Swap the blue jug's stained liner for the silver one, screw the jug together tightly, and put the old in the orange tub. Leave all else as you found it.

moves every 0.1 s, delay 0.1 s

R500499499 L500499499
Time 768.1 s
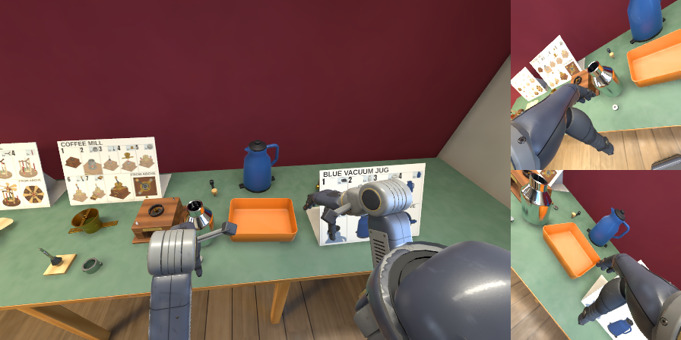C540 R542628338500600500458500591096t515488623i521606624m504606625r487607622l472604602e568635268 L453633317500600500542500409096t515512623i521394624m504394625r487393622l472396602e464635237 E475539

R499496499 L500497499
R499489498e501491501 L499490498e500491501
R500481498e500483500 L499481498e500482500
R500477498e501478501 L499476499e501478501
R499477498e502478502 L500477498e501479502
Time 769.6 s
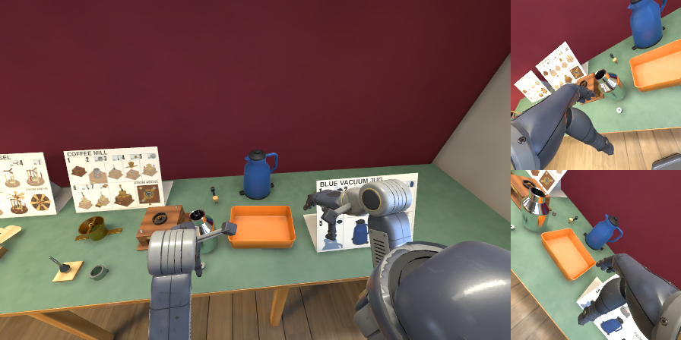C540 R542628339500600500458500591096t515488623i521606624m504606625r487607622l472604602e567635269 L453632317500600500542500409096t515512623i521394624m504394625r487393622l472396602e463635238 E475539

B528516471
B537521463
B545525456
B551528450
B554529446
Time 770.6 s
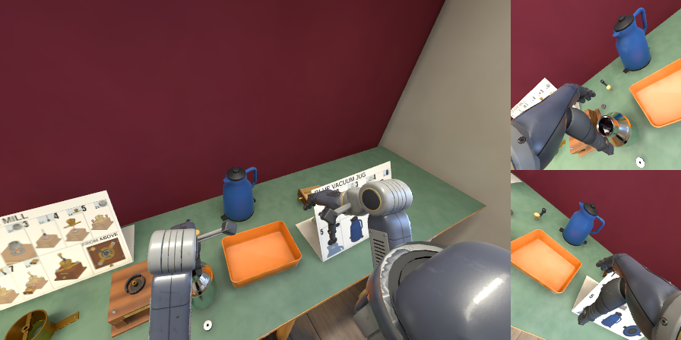C540 R542628338500600500458500591096t515488623i521606624m504606625r487607622l472604602e569635268 L453633316500600499542499409096t515512623i521394624m504394625r487393622l472396602e465635237 E475539

R501499498 B536520464
B527516472
B518511481
B508505491
hold
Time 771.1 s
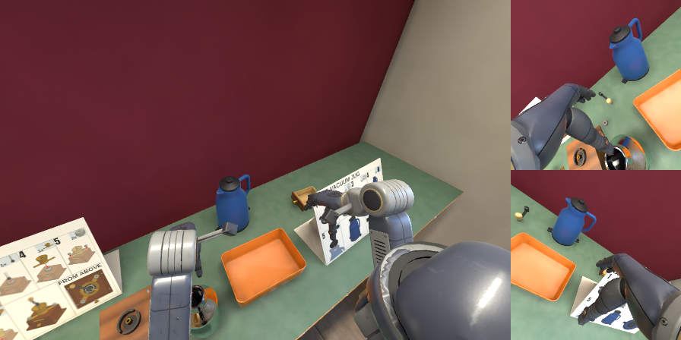C540 R543628338500600500458500591096t515488623i521606624m504606625r487607622l472604602e569635267 L454633316500600499542499409096t515512623i521394624m504394625r487393622l472396602e465635236 E475539

hold
hold
hold
hold
hold
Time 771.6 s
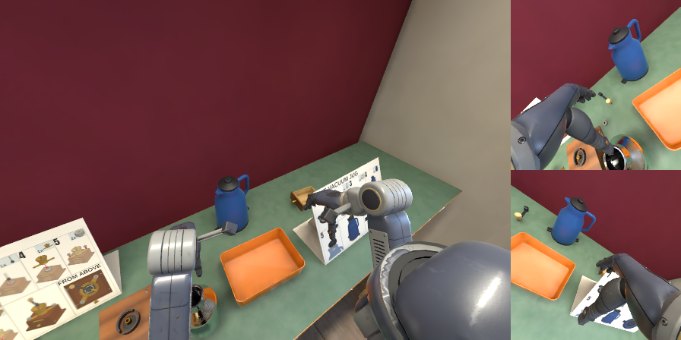C540 R542628339500600500458500591096t515488623i521606624m504606625r487607622l472604602e568635268 L453633317500600499542499409096t515512623i521394624m504394625r487393622l472396602e464635237 E475539

hold
hold
hold
E501501
E509514
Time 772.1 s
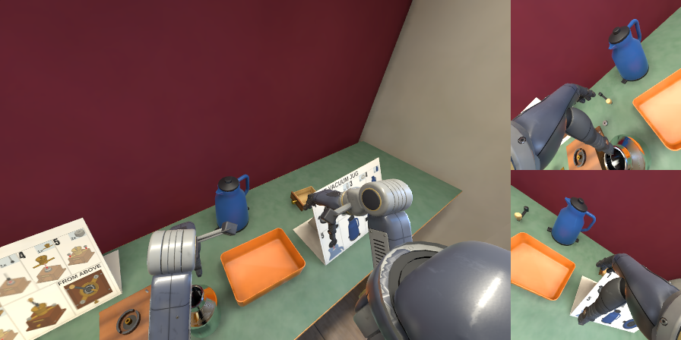C540 R542628339500600500458500591096t515488623i521606624m504606625r487607622l472604602e568635269 L453632317500600499542500409096t515512623i521394624m504394625r487393622l472396602e464635238 E475539

E527541
E545568
E553581
E547571
E530545
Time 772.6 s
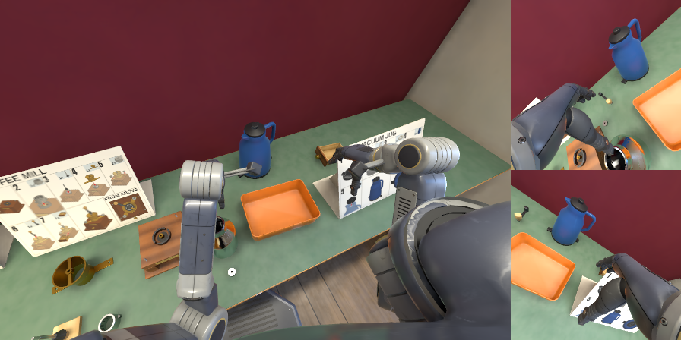C556 R561621330500600500475500597096t515488623i521606624m504606625r487607622l472604602e575628257 L470626325500600499525500403096t515512623i521394624m504394625r487393622l472396602e466629245 E486556

hold
hold
hold
hold
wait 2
R491497508500499500500t500501500i500499500r500498500l500499501 L489499498500504500500
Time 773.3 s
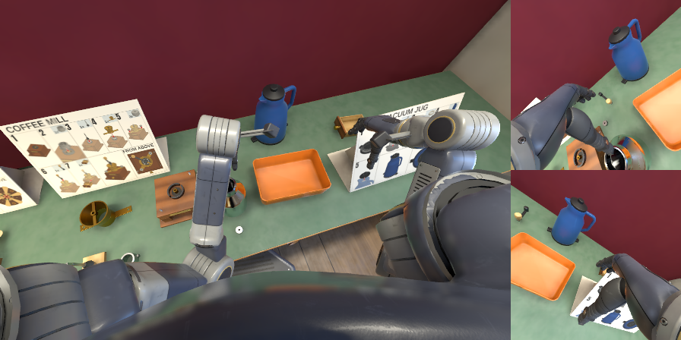C563 R569619327500600500482500598096t515488623i521606624m504606625r487607622l472604602e577626252 L477624328500600499517500401096t515512623i521394624m504394625r487393622l472396602e468627249 E490562

R483495518500498500500t500506502i500497501m500498500 L478499498500509500500
R476493527500497500500t500501500i500499500 L469500498500513500500
R470491534501497500500 L465500497500515500500
R468490537501496500500 L470500497500513499500
R468491536501496500500t500499500 L479500497500509499500
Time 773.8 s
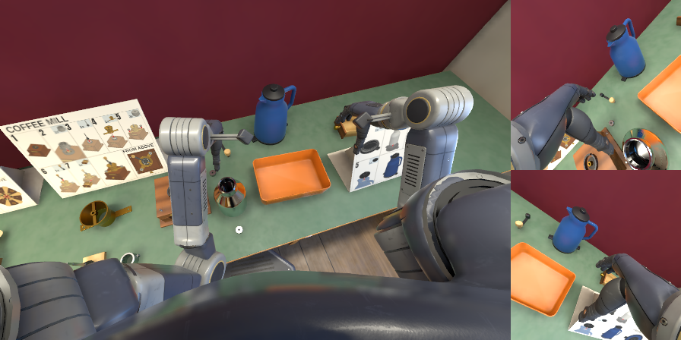C563 R559617338500600500478500598096t515490624i521604625m504605625r488605622l472603603e583621264 L465624327500600499499499400096t515512623i521394624m504394625r487393622l472396602e462629249 E490562

R468492536501496500500e506481539 L489499498
R468494537501496500500e502481538
R468496537501496501500e496483537
R468498537501497501500e491484534
R468500537501497500500
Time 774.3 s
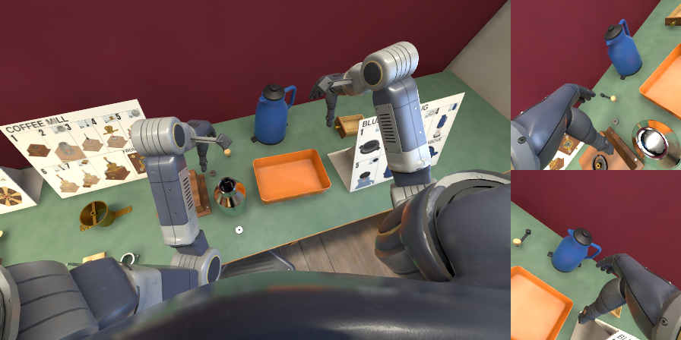C563 R541613360500600500471500596096t515489624i521604624m504605625r488605622l472603603e585610286 L460624327500600499491499400096t515512623i521394624m504394625r487393622l472396602e461629250 E490562

R467503537502496500500
R468505537502496500500
R469506536501496500500
R469507536501496500500
R470508536501497500500e479484524
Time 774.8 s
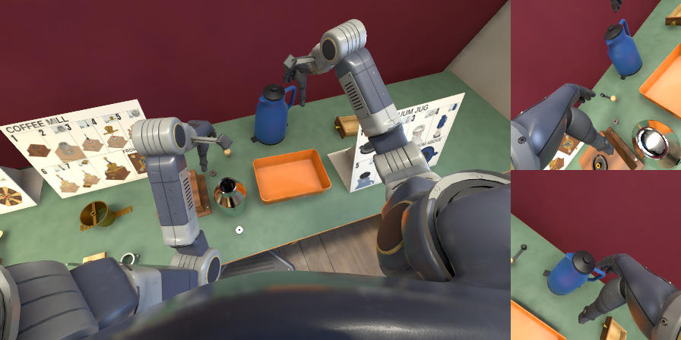C563 R522616383500600500463500593096t515489624i521604624m504604625r488605622l472603603e574600306 L460624327500600499491499400096t515512623i521394624m504394625r487393622l472396602e461629250 E490562

R474507531501497501500 L499500498500501500500
R480507524502497501500
R488510514
R496513505
R500510500
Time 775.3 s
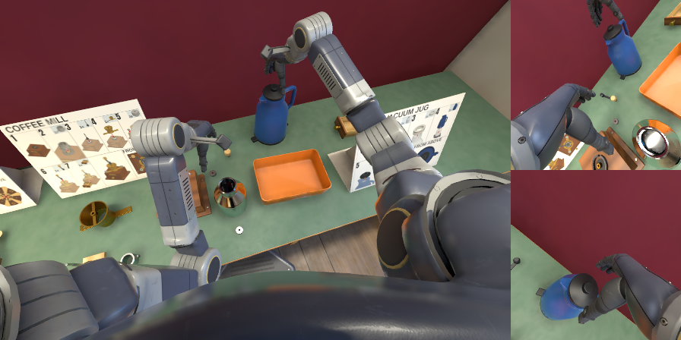C563 R511619396499600501459498591096t515489624i521604624m504604625r488605622l472603603e566596312 L460624326500600499490499400096t515512623i521394624m504394625r487393622l472396602e461629249 E490562

hold
hold
hold
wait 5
R499499498 L499499498
R499498497
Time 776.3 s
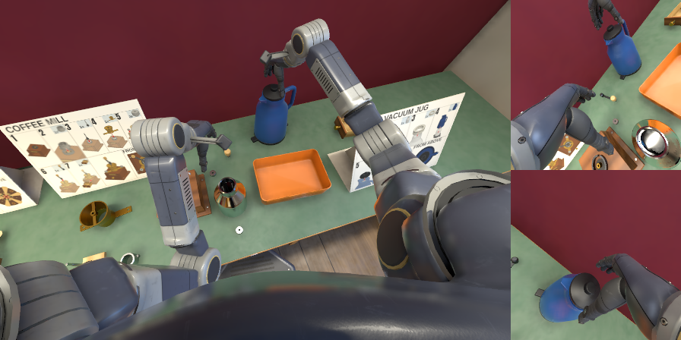C563 R511622396499600502459498591096t515489624i521604624m504604625r488605622l472603603e566597312 L460624326500600499490499400096t515512623i521394624m504394625r487393622l472396602e461629250 E490562

hold
hold
R500500499
R500501499
R499508499
R499516499
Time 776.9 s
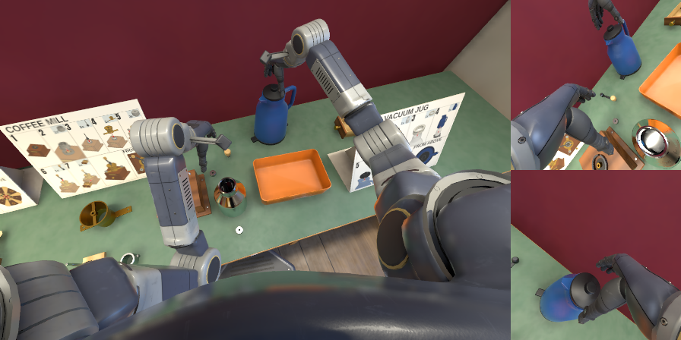C563 R511622396499600502459498591096t515489624i521604624m504604625r488605622l472603603e566597312 L460624326500600499490499400096t515512623i521394624m504394625r487393622l472396602e461629250 E490562

R499521498
R500521498
R500519498
R500515499
R500508499
